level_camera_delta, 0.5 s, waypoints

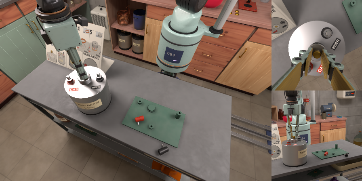R -231 439 402, 0 100 0, 48 0 -88, 27. Camera 671, 1 82 57, 100 -1 0

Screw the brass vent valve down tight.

R500500500500410500500
